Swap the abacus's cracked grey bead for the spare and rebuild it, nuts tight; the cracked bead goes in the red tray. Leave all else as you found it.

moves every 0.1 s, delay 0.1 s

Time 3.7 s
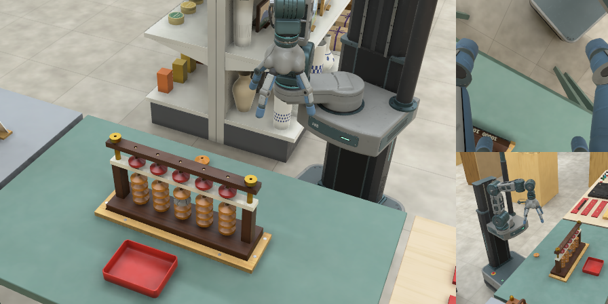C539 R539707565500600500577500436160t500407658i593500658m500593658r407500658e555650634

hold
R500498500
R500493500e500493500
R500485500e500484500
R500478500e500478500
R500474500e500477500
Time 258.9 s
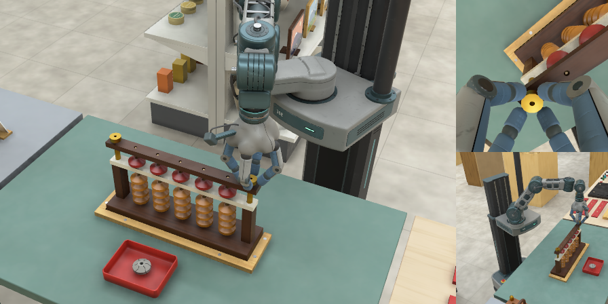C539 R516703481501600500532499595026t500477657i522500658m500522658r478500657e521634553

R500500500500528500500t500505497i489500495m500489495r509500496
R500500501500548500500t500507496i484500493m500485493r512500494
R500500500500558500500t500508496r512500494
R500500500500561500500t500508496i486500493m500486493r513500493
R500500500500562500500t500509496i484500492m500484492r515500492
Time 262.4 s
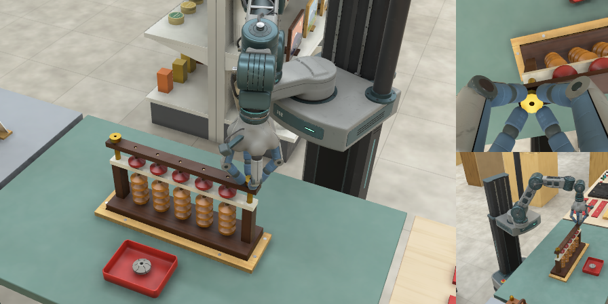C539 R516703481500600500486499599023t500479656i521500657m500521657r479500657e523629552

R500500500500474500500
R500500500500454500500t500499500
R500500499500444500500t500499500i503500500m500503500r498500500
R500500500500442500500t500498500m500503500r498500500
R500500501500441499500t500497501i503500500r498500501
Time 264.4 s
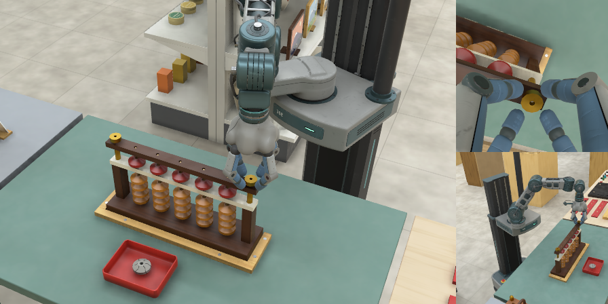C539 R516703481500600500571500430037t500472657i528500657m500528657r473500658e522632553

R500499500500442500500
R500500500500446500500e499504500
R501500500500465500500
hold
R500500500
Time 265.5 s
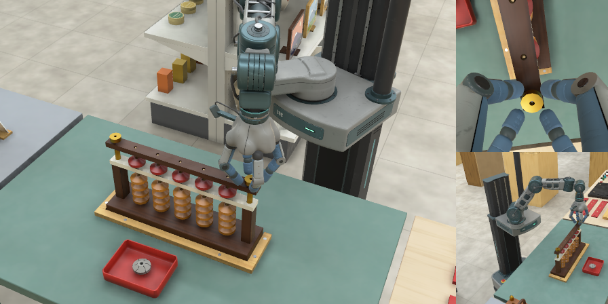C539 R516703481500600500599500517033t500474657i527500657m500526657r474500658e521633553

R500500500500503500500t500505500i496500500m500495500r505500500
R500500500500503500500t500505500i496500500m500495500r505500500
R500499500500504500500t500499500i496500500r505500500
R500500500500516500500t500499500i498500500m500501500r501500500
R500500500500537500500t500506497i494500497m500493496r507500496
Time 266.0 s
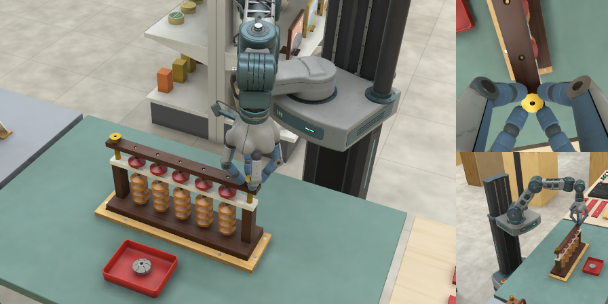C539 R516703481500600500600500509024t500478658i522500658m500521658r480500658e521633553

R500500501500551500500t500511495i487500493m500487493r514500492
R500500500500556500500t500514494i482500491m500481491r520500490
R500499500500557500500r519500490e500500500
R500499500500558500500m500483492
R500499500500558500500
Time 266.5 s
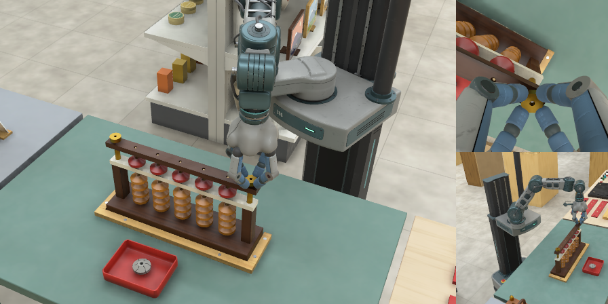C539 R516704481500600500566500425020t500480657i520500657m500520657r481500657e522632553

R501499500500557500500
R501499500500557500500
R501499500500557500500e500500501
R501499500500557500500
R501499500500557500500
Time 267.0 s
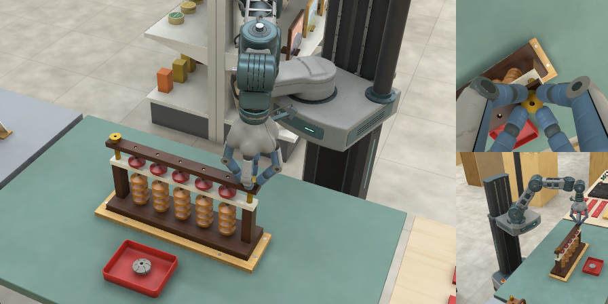C539 R516704481500600500467500405020t500480657i520500657m500520657r481500657e522632553

R501499500500551500500
R501499500499539500500
R500499500499530500500
R500499500500527500500
R501499499500527500500
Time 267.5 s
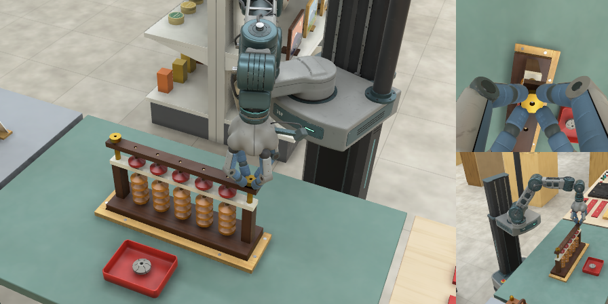C539 R516704481500600500411500455020t500480657i520500657m500520657r481500657e522630553

R501499499500527500500e500502500
R500499499500526500500
R500499499500526500500
R500499499500527500500
R500499499500527500500m500483491r518500491
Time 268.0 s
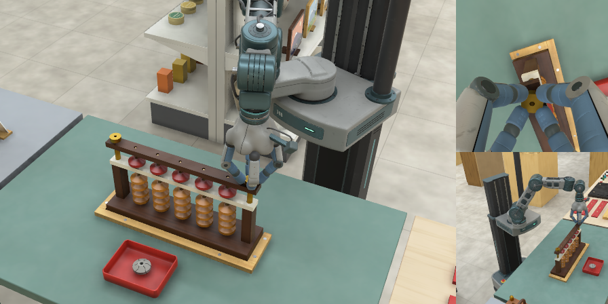C539 R516704481500600501400500502020t500480657i520500657m500520657r481500657e522631552

R500499499499527500500
R500499499499527500500
R500499499500527500500
R500499499500527500500
R500499499500527500500
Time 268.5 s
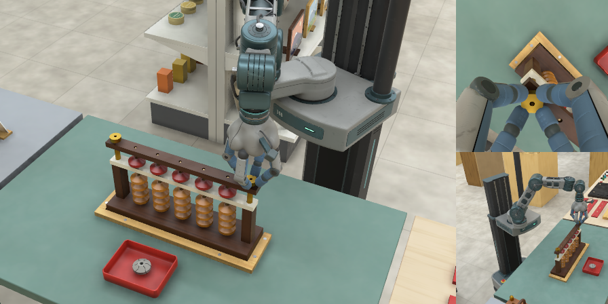C539 R516704481500600501413500549020t500480657i520500657m500520657r481500657e523630552

R500499499500527500500
R500499499500527500500e499502501
R500499500499528500500
R500499500499524500500
R500499499500517500500
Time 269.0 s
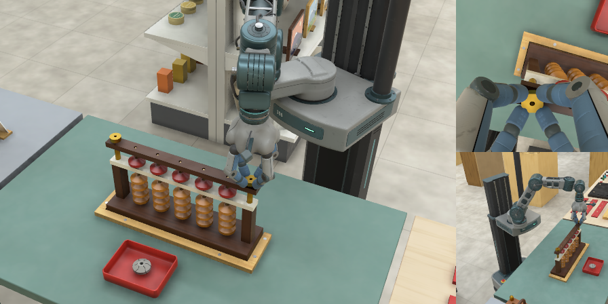C539 R516704481500600500446500584021t500480657i520500657m500520657r481500657e523630552

R500500500500496500500
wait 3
Ri484501492r518501491
Rt500509496i489501495m500488494r513501494
Rt500502499i497500499m500496499r504500499
Rt500499500i501500500m500501500r499500500
Rt500497500i503500500m500503500r497500500
Rt500495500i505500500m500505500r494500500
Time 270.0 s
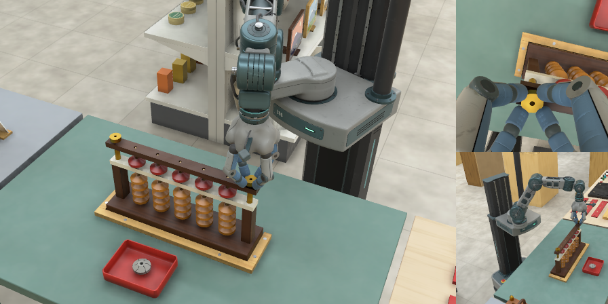C539 R516704481500600500446500584023t500479657i522500657m500521657r479500658e523630552

Rt500481500i519500500m500519500r480500499
Ri516500500
Rt500487500m500513500r487500499
Rt500496500r495500500
hold
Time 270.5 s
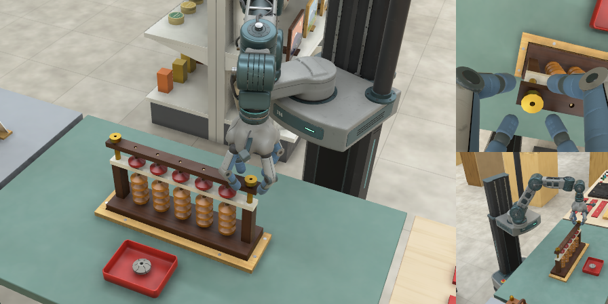C539 R516704481500600500446500584060t500460658i539500657m500539657r461500657e523630552

R500497500
R500488500
R501479503
R503476511
R506477521
R509479533
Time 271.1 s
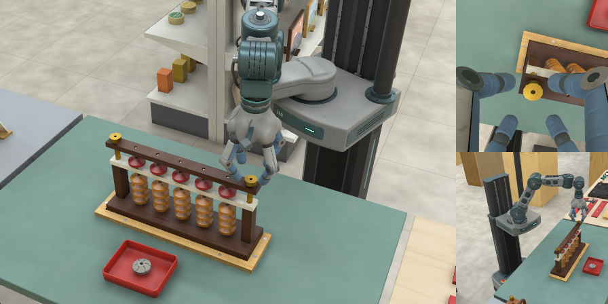C539 R517697483500600500446500584060t500460658i539500657m500539657r460500658e523628555

R512480541
R512480544
R512481542
R510485533
R506490523
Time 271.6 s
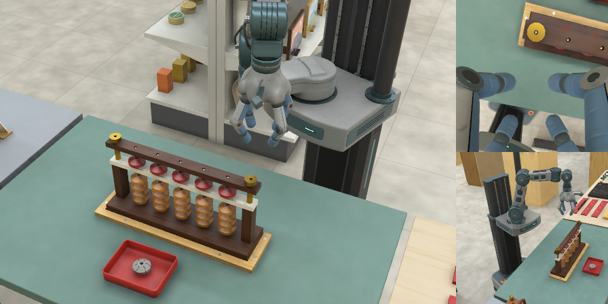C539 R523686503500600499446501584060t500460658i539500657m500539657r460500658e525621575

R503496511
hold
R500500500
hold
hold
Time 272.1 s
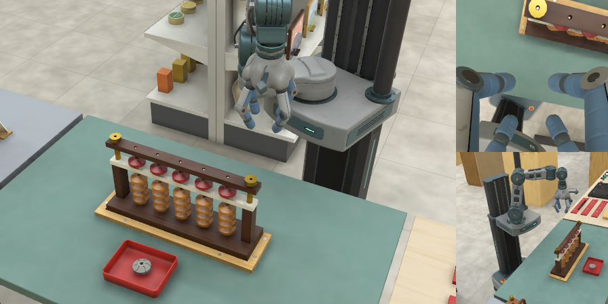C539 R524683509500600500446500584060t500460658i539500657m500539657r460500658e525619581

hold
hold
hold
hold
hold
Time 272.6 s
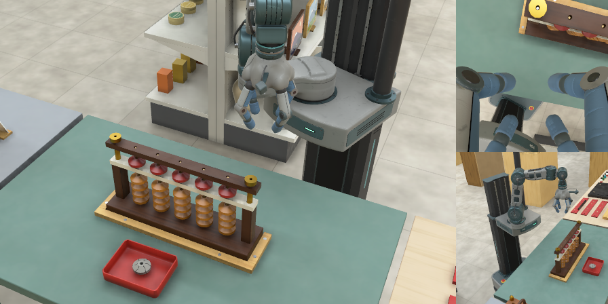C539 R524683509500600500446500584060t500460658i539500657m500539657r460500658e525619581

hold
hold
hold
hold
hold
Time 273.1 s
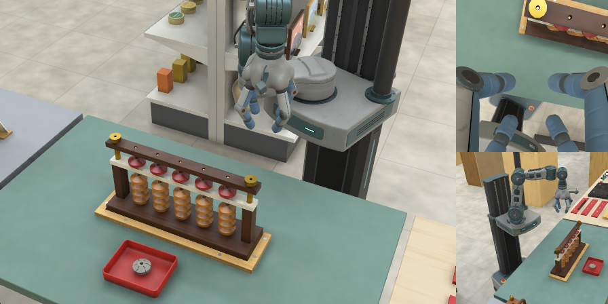C539 R524683509500600500446500584060t500460658i539500657m500539657r460500658e525619581

done
